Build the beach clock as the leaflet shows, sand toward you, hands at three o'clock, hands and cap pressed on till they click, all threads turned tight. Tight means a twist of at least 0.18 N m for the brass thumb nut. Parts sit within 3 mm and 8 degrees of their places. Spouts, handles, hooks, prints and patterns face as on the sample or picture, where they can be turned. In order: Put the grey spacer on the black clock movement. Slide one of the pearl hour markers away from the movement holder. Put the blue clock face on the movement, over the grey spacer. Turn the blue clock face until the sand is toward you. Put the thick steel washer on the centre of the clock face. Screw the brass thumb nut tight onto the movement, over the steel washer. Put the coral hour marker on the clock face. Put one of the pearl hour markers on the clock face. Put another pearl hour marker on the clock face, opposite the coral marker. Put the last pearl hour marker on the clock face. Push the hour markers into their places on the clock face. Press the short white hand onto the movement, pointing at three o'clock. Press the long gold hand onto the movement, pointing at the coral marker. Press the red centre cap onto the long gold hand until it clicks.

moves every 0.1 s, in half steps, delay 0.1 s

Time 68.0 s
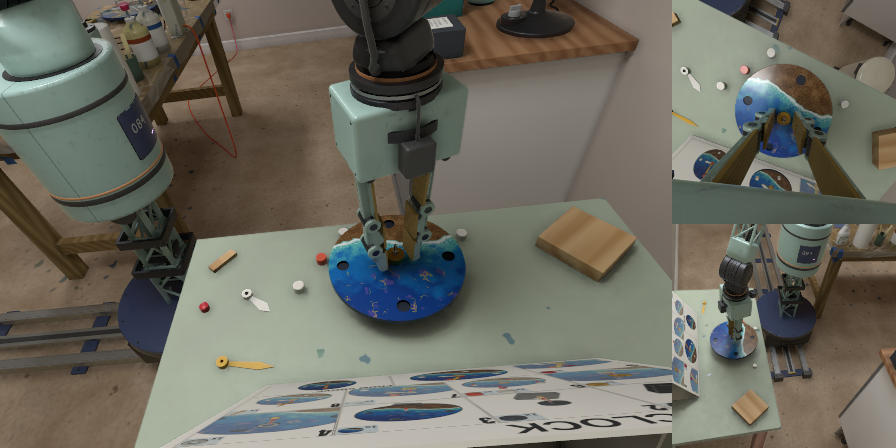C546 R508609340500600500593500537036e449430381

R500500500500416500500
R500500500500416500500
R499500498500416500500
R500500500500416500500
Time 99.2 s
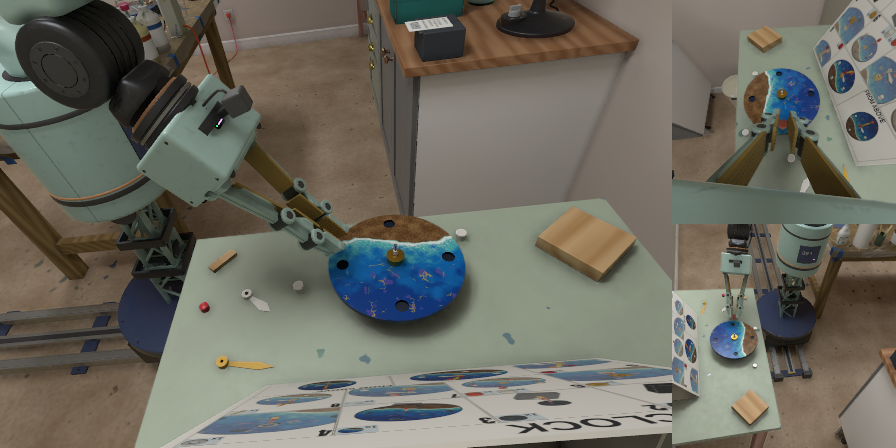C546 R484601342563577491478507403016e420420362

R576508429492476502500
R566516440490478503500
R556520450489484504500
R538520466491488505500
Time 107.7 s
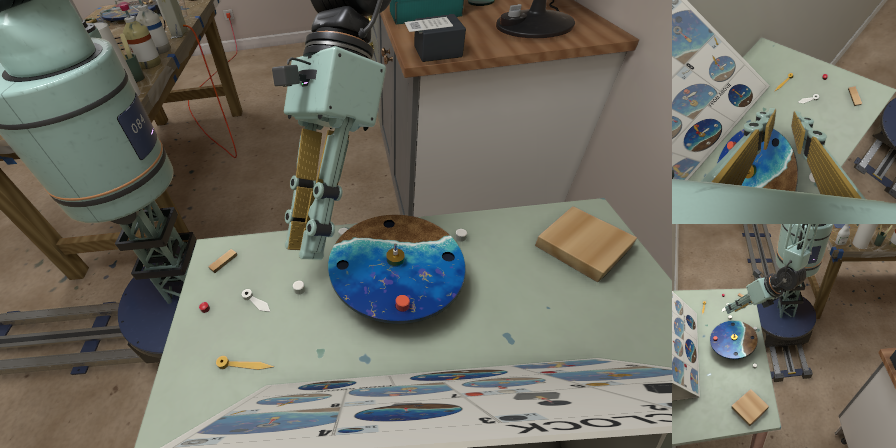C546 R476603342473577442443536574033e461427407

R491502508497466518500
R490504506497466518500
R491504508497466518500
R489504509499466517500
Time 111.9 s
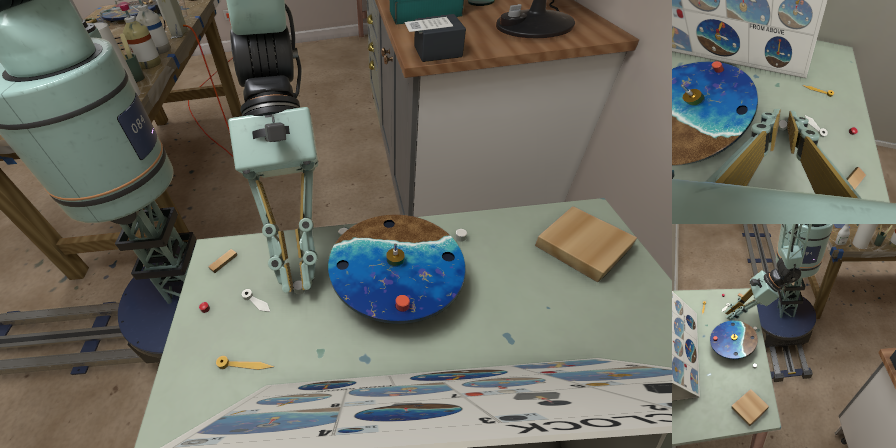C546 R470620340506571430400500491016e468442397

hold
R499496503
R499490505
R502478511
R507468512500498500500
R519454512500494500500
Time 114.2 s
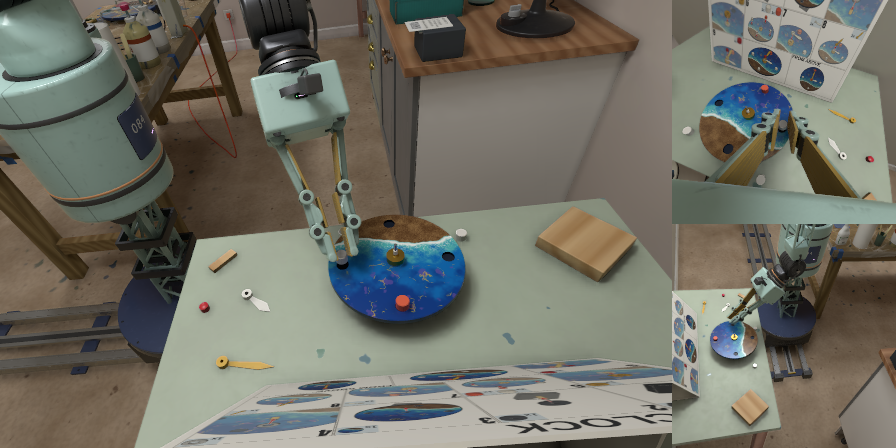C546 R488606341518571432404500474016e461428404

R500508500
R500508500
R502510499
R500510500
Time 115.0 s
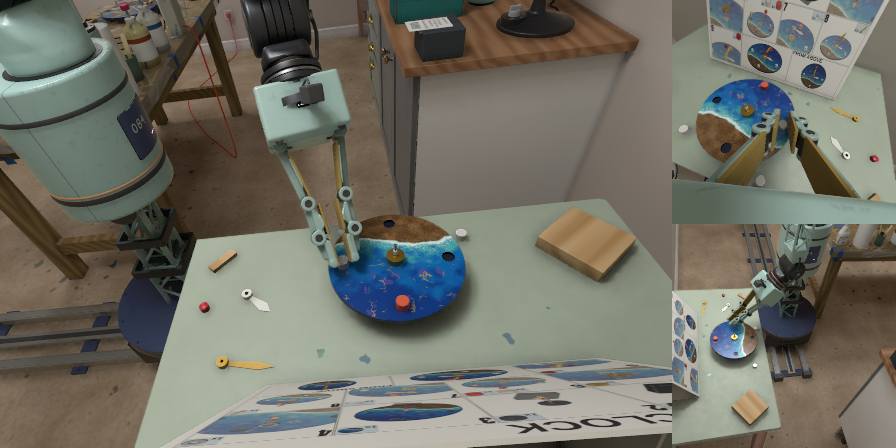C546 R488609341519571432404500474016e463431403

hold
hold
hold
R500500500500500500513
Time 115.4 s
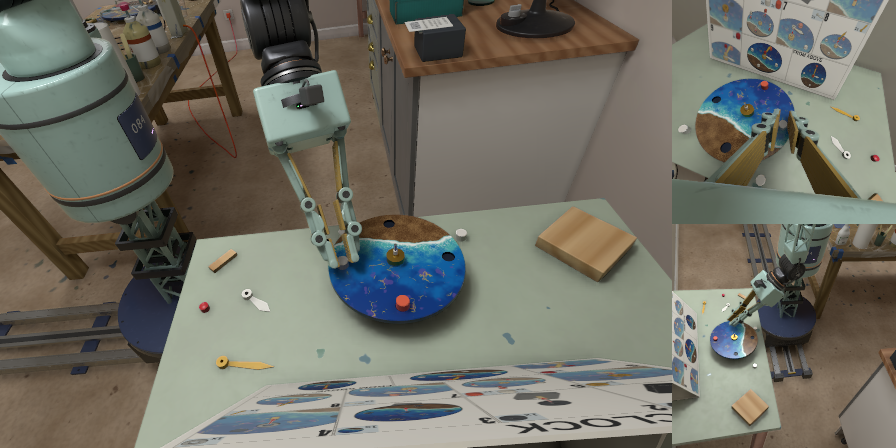C546 R488609341518571432403500474016e463431403

hold
hold
hold
hold
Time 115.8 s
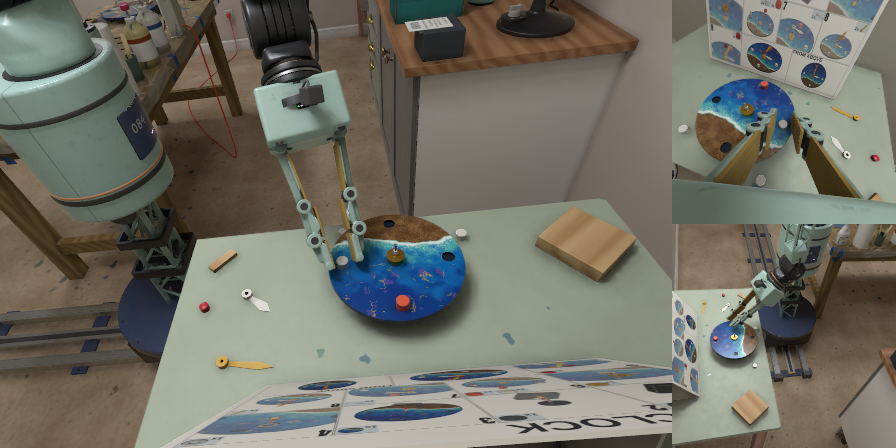C546 R488609341518571432403500474029e463431403

hold
R499494503
R499488510500500500504
R496480528499498498500
R493478546499496498500
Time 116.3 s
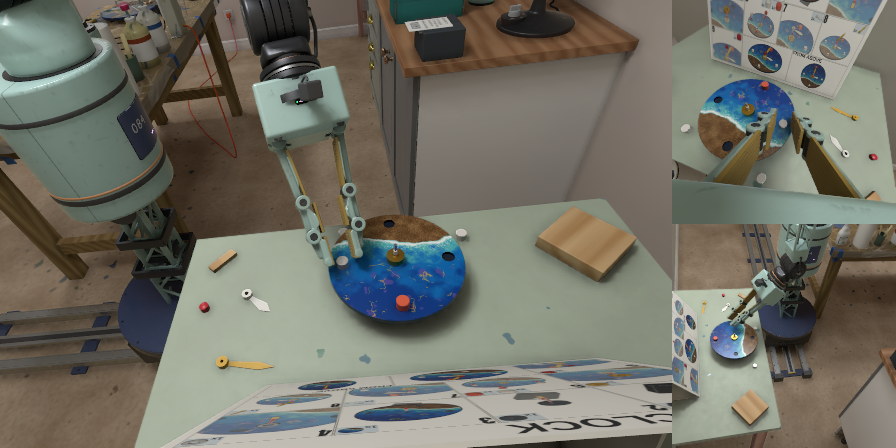C546 R487607343519571432404500474029e462430404

R488482570500494500500
R488492589500492500500
R488508598500492500500
R489522599501490502500
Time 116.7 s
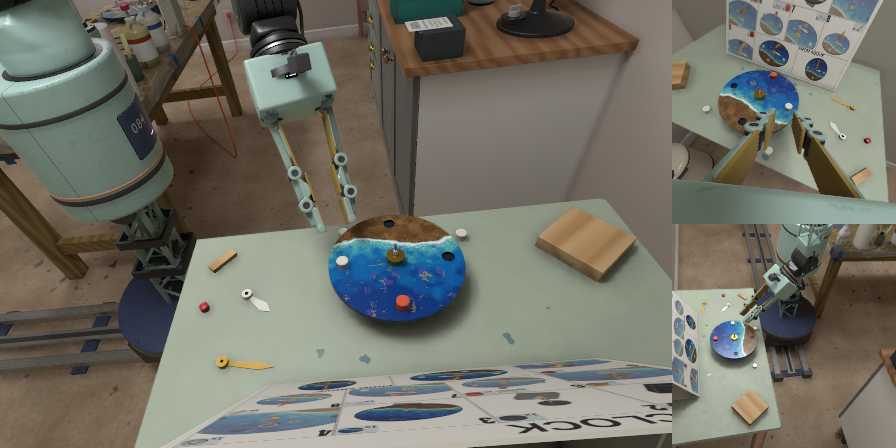C546 R485604358523570433405501469033e463427414

R493530586501492502500
R497532569501494502500
R498530543501496502500
R500522523
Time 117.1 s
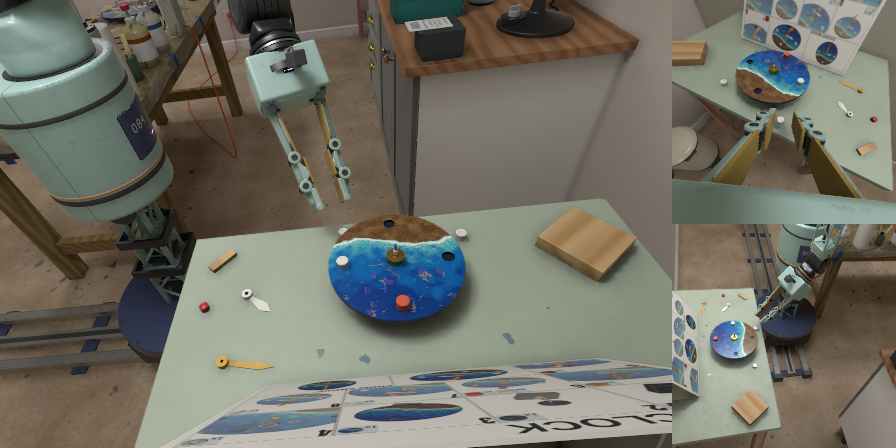C546 R484610375526570434407501463033e471432427

R501510509
R502504503
hold
hold
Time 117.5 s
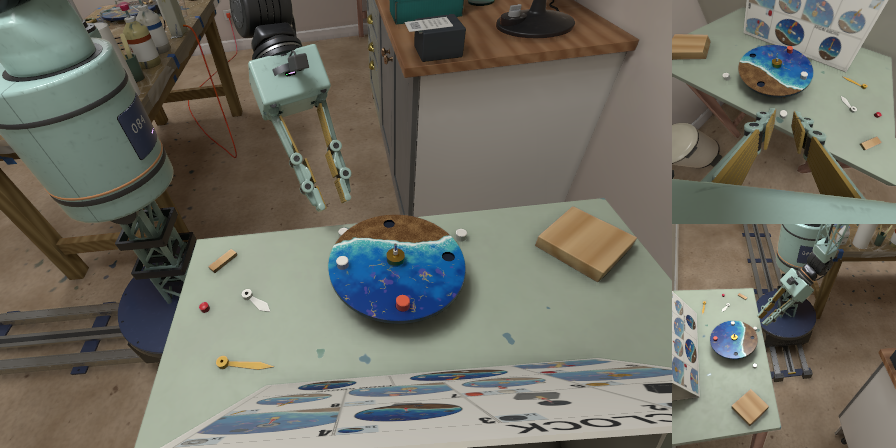C546 R484612377526571434407500463033e474435430

R502504496
R504508491
R508514482501498502500
R511518475
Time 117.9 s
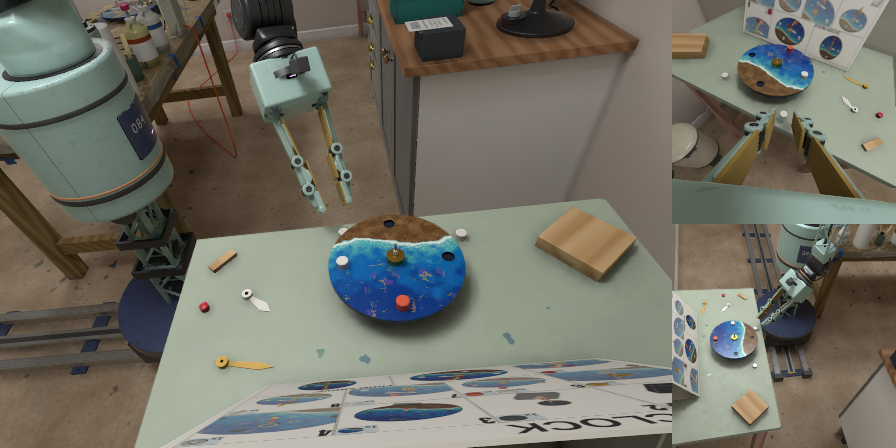C546 R484613375526571435407500463033e474436428

R510524471
R512526470
R511522475
R508516479
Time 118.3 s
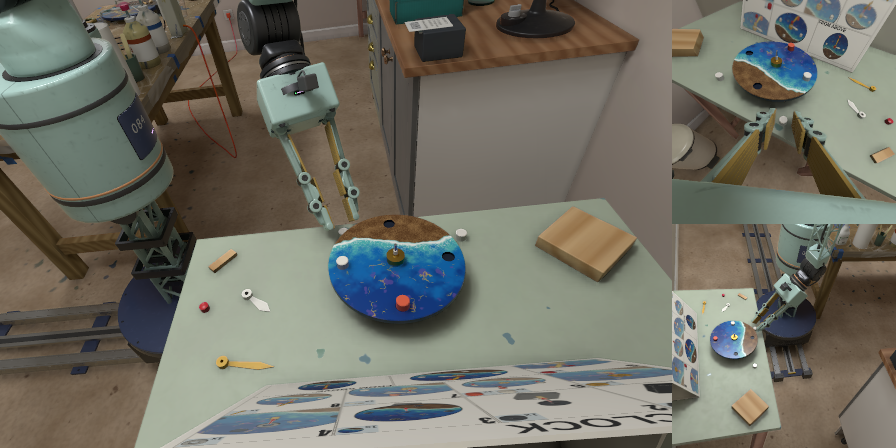C546 R487618369526571435407500463033e476440422

R505510488
R503506493
R501502497
hold
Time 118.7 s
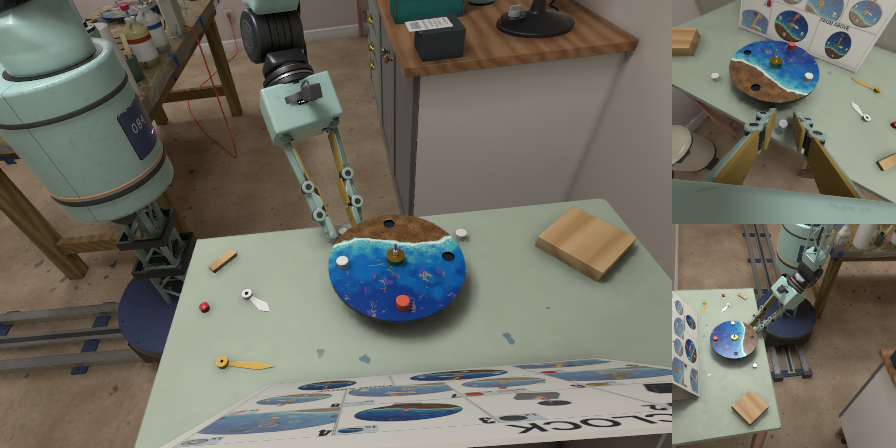C546 R488620367526571435407500462033e476442419

R500502500500500500480
hold
R500500500
hold
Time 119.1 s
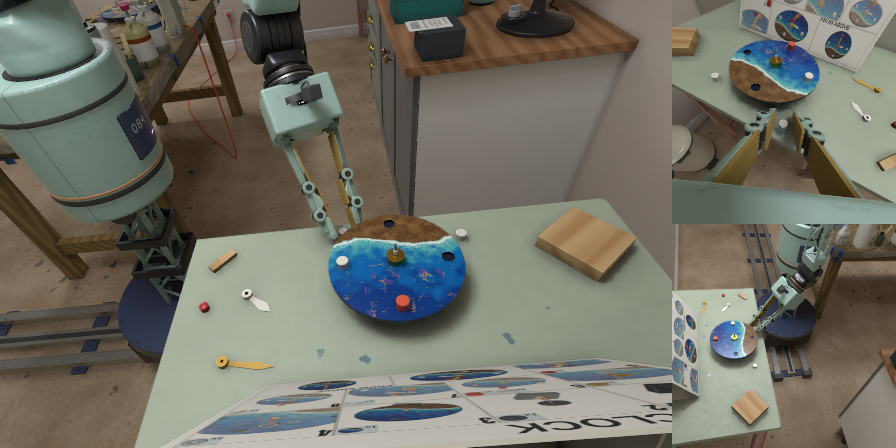C546 R488620367526571435407500462027e476442419

hold
hold
hold
R500500500500500500496
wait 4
R499496505
R496490509
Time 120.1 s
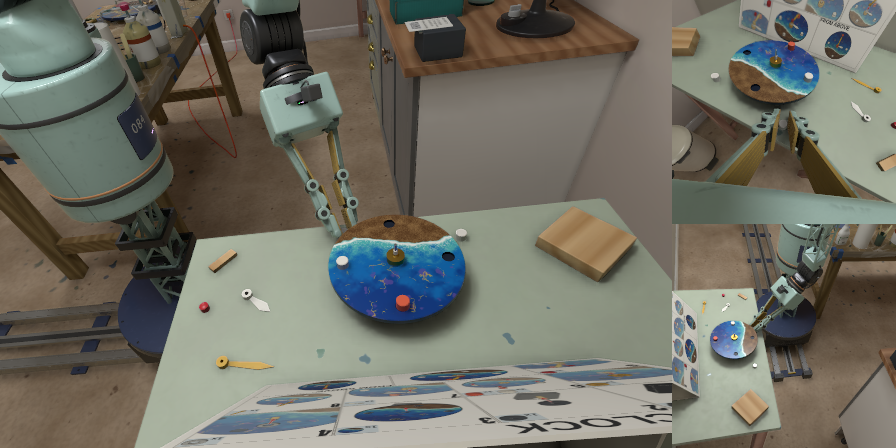C546 R488620367526571435407500462016e476442419

R498478515
R503468517
R516452511500498500500
R532444499
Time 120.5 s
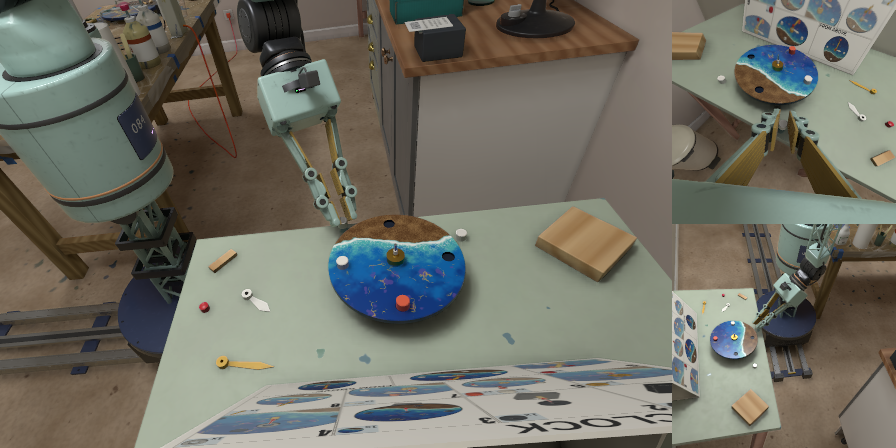C546 R488615370527571435408500462016e475438422

R553448480500498500500
R568458466499498498500
R569476459
R557490464501498497500
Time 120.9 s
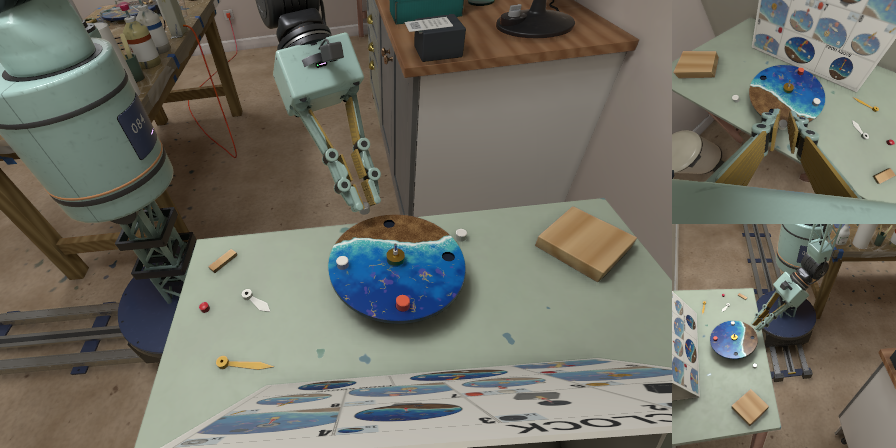C546 R499605365527571435408500461016e467428423

R540502474
R524508486500498500500
R510506494
hold
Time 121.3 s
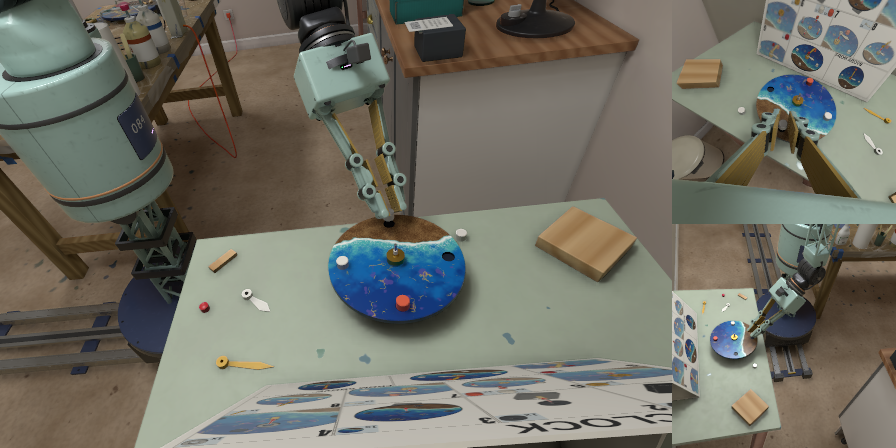C546 R507605361527571436408500461016e467428420

hold
R500502500
hold
hold
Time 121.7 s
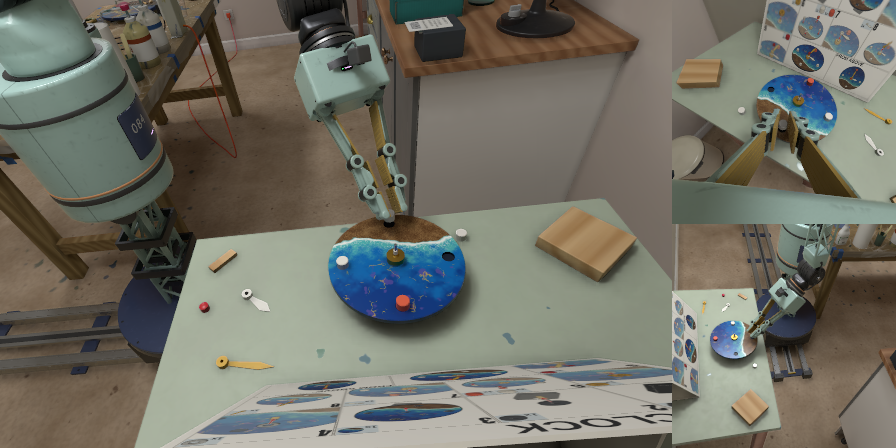C546 R507606361528571436408500460016e467429420

hold
R500502500
R500506500
R500508500
R500510500
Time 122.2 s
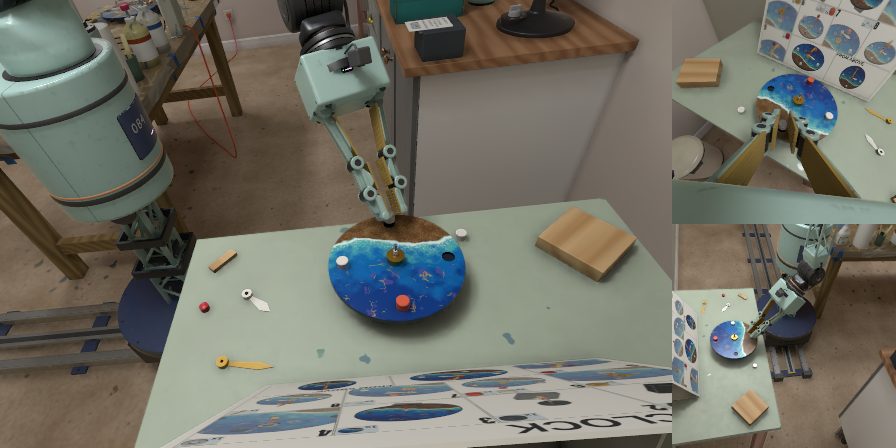C546 R507607361528571436408500461016e467429420

R498510501
R500508500
R500506500
R500506500
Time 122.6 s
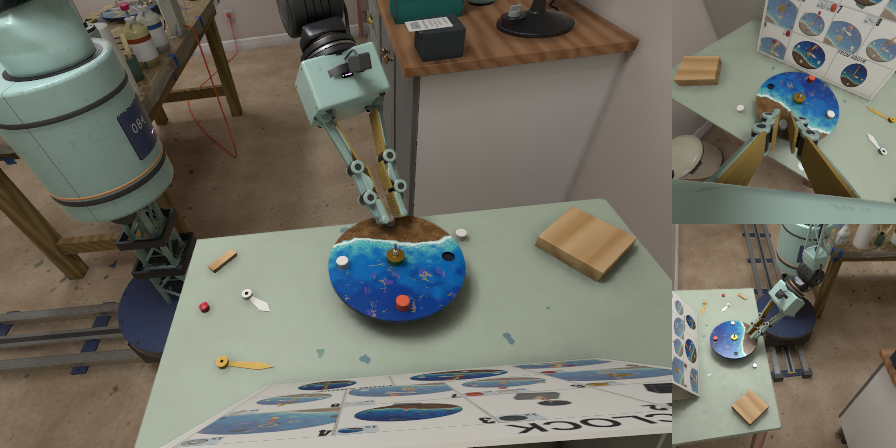C546 R507608361528571435408500460016e469431420

hold
R500502500
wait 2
R500502500500500500513
hold
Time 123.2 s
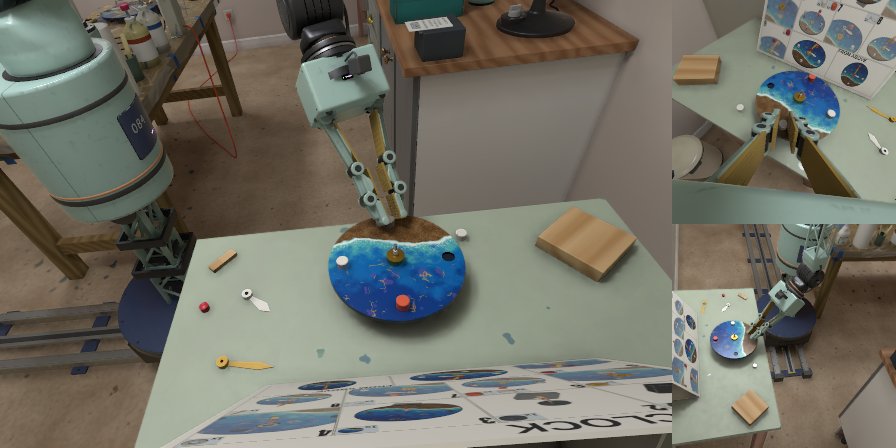C546 R507609361528571435408500460016e469432419

hold
hold
hold
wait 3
R498494501
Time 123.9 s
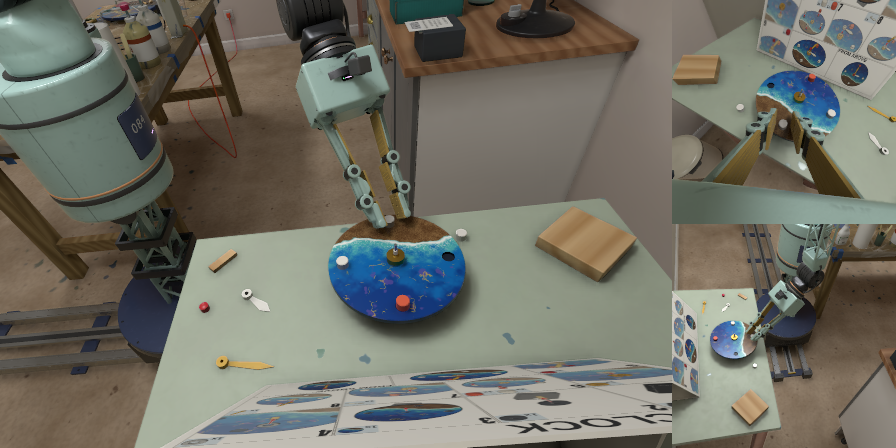C546 R507609361528571435408500460029e469432419

R499488503
R500478507
R503472512500500500504
R515466517497502499500
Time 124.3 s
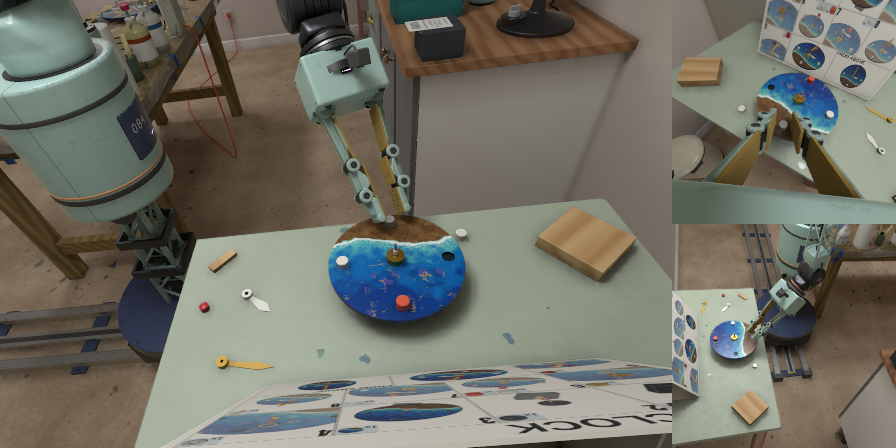C546 R507606362528571436408500460029e468430420

R533468520495506499500
R556480520493512500500
R574494519493514500500
R585512514495518499500
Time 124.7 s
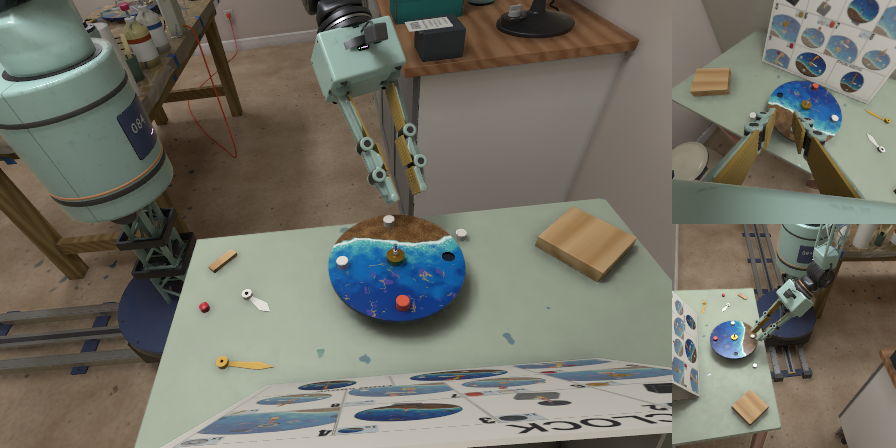C546 R515601365525569432406499465033e468427427

R588524511496520498500
R577532505499518498500
R561532501499516498500
R539524495500510496500
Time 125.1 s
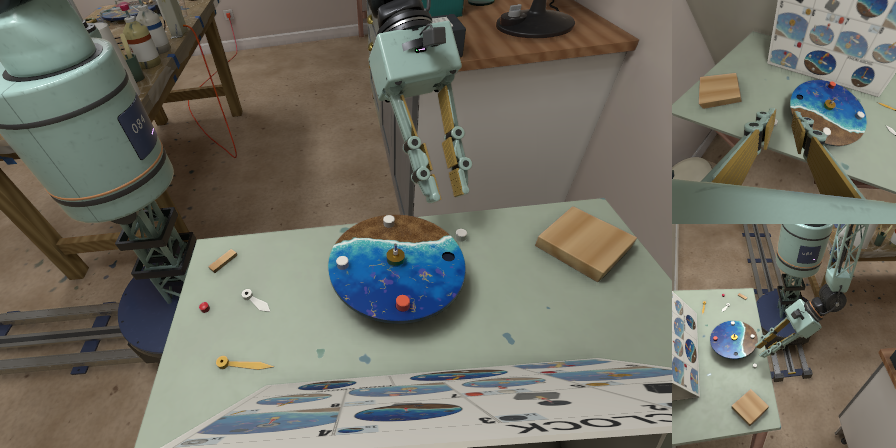C546 R532606367514568428402499479033e476437435

R523518496501506497500
R507508496
hold
hold
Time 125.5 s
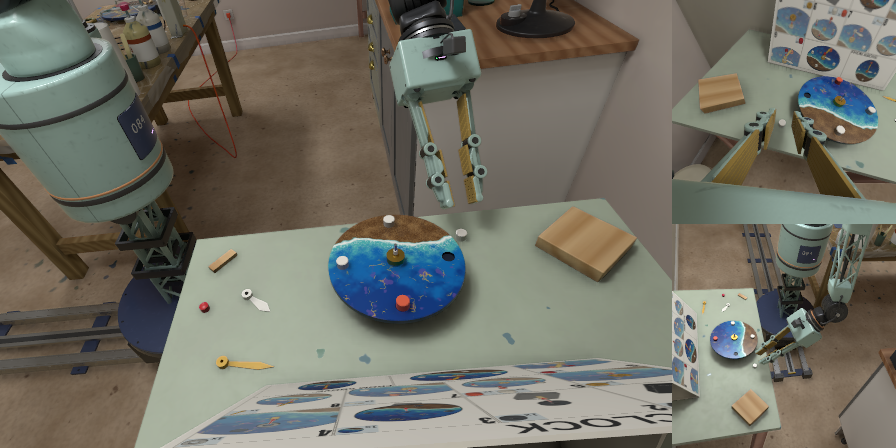C546 R536609367511568427401499484033e480443435

R500500500
R502502499
R502504496
R502510492
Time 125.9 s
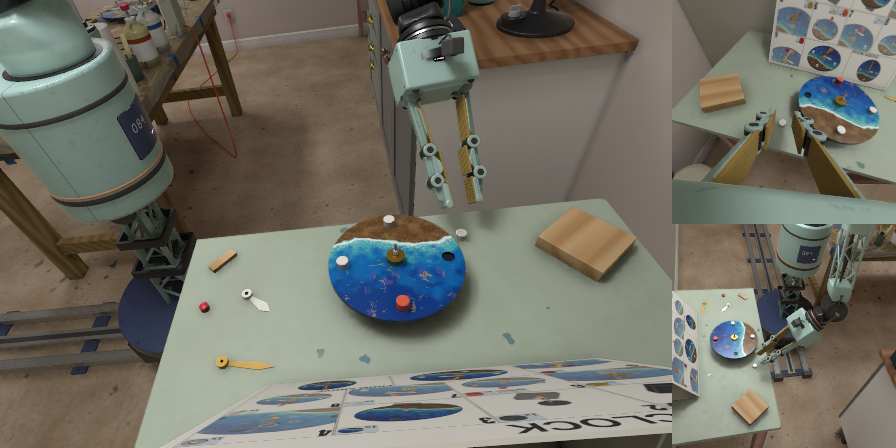C546 R536609367512568428401500484033e480443435

R502520487
R502528485499500498500
R503532482
R503534482
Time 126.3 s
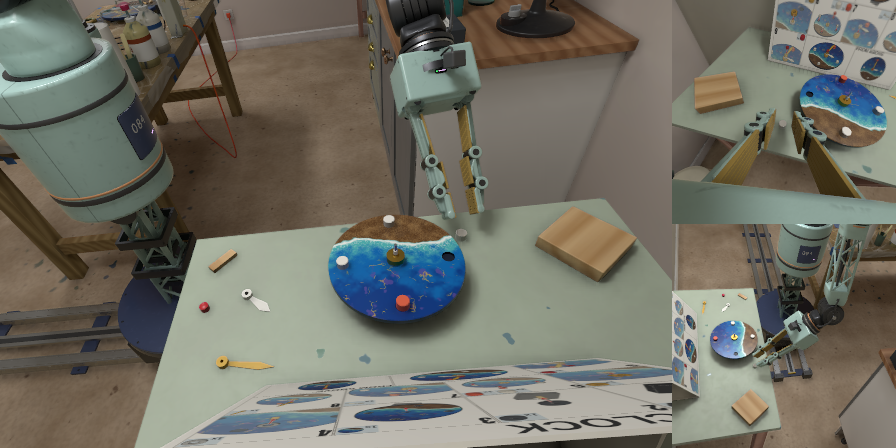C546 R537614364512568427401500484033e482446433

R503532482
R503524486
R502514492
R500508496
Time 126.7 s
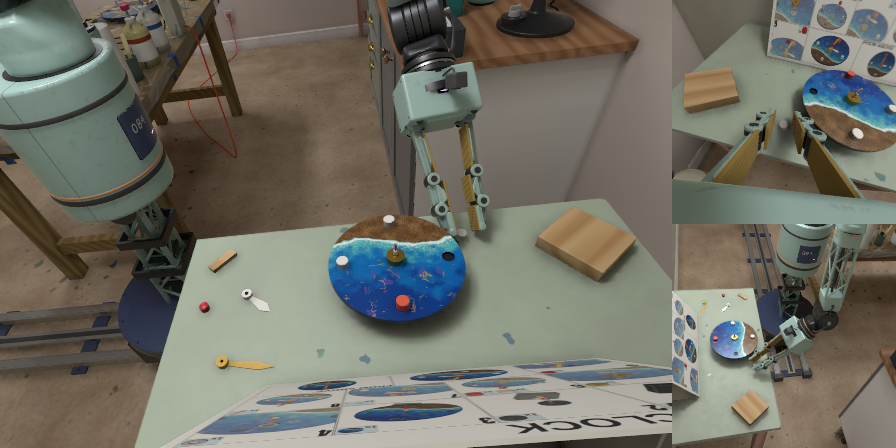C546 R537620361512567427401500484033e485452430

hold
hold
hold
R500500500500500500480
hold
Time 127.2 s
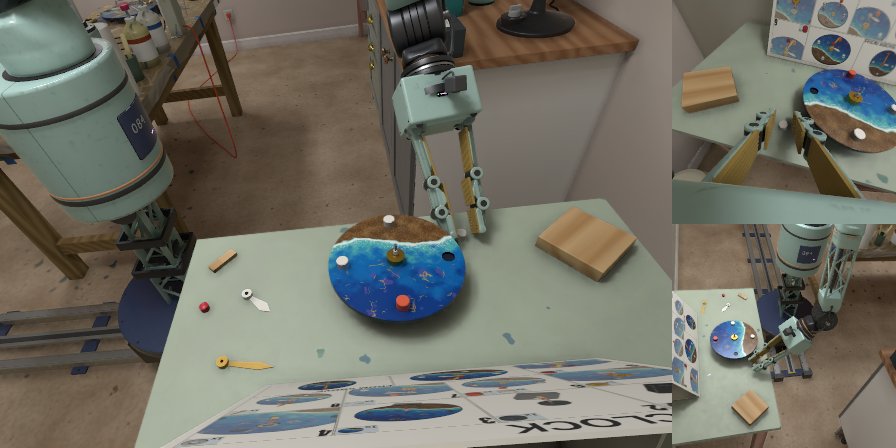C546 R537620360512567427401500484033e485453430

hold
hold
hold
hold
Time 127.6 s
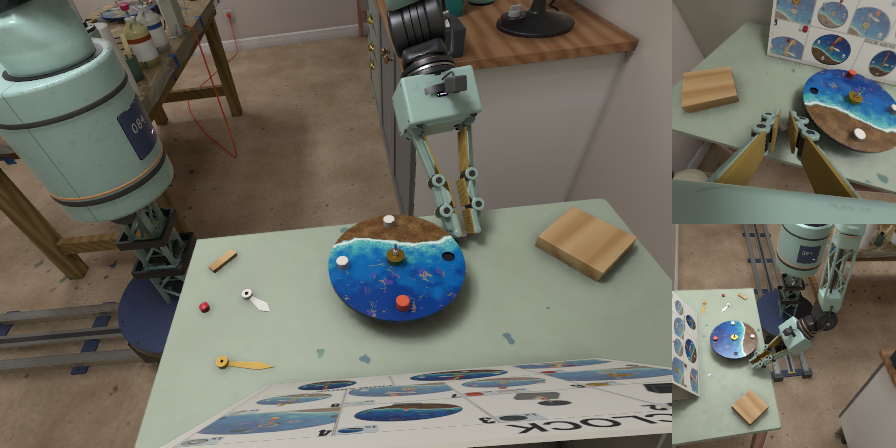C546 R537620360512567427401500484016e485453430

R499494503500500500496
R499488505
R497472507
R493460504
R485448490500500500500
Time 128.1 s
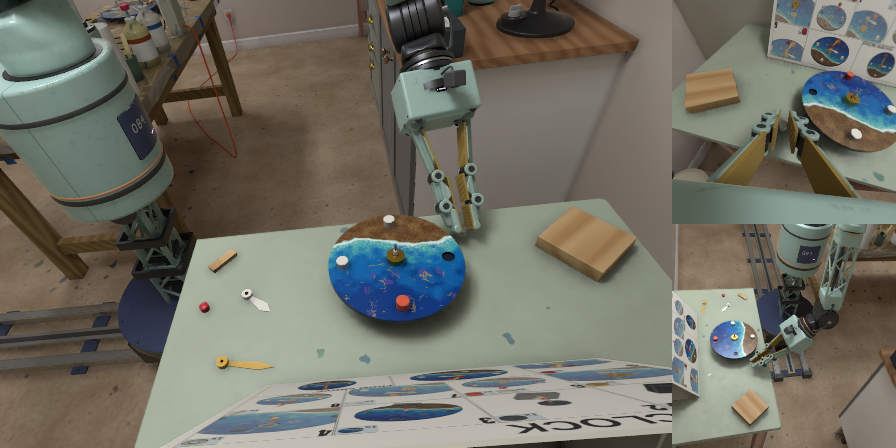C546 R537617361513567427401501483016e484451431

R478442471
R470448446500500500500
R466460427
R468482426
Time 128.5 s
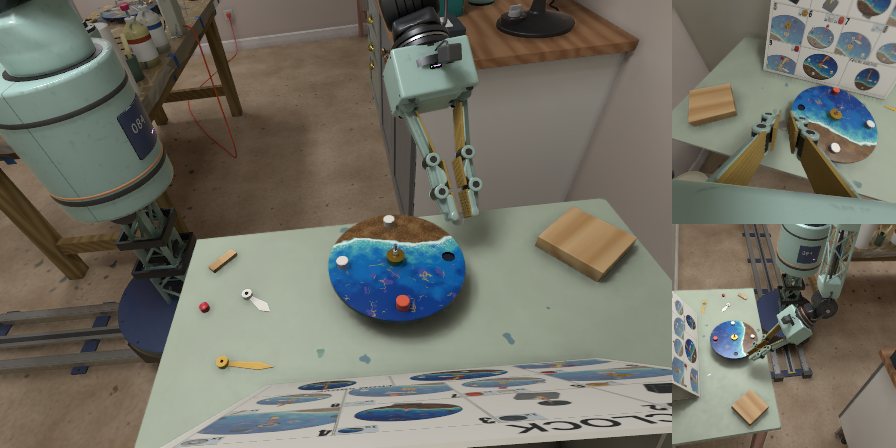C546 R534607357513567427402501483016e477440427

R474498436
R483510456498502501500
R490512476
R497508490
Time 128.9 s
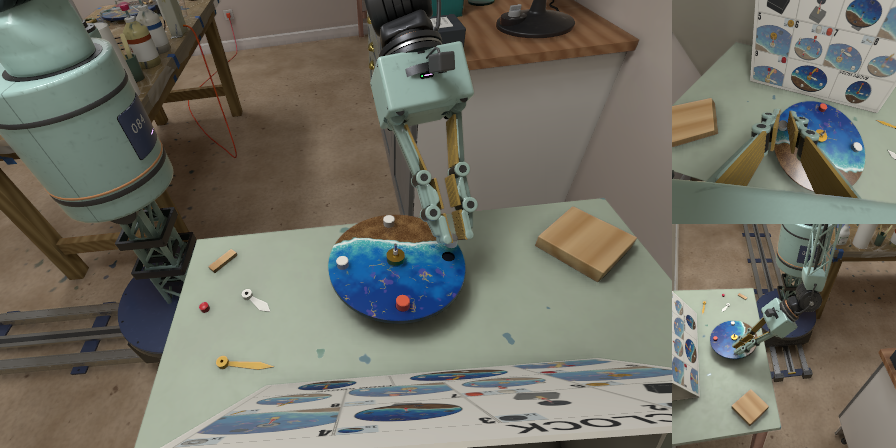C546 R527605343513568428401501483016e473438417

R499502498
hold
hold
R500500500
R500502500
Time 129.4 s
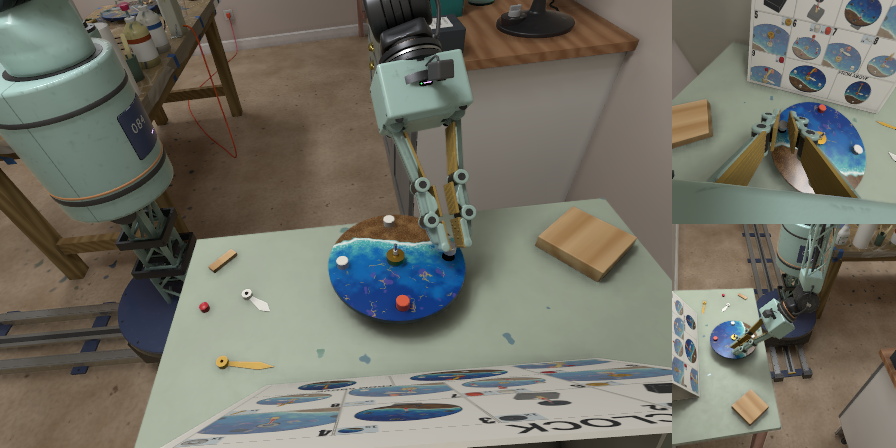C546 R527606341512567427401500484016e474439416

R500506500501500502500
R500508500
R500510500
R500508500
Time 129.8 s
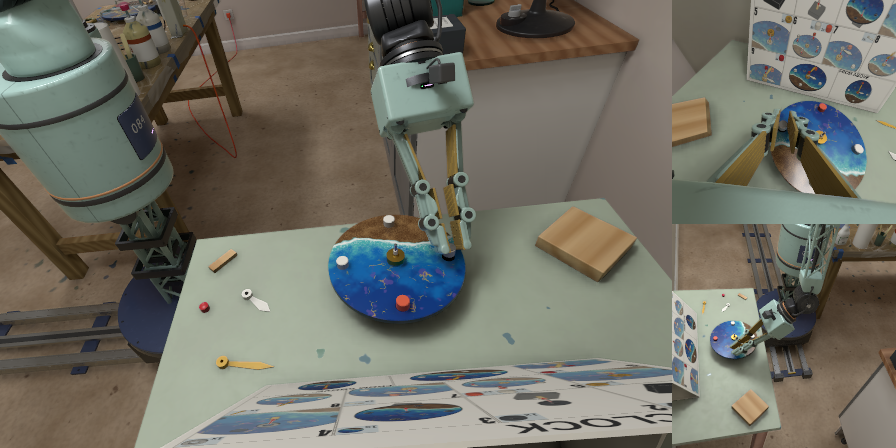C546 R527607341512568427401500484016e474440416

R500508500
R500508500
R500506500
R500504500
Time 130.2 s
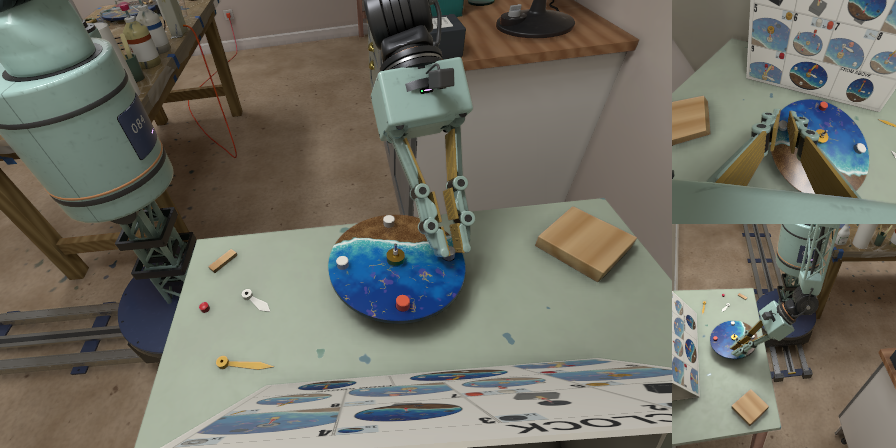C546 R527609341512568427401500484016e475441416

hold
R500502500
hold
R500502500
R500502500500498500513
hold
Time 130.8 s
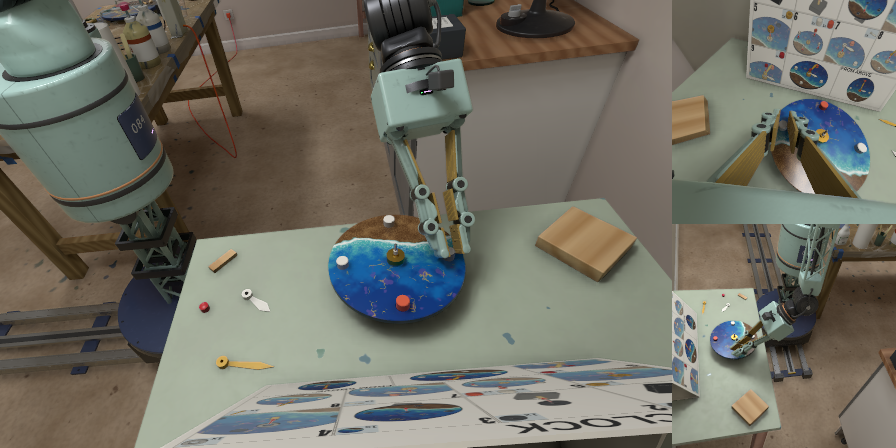C546 R527609341512568427401500483016e475442416

R500500500500500500500
hold
hold
hold
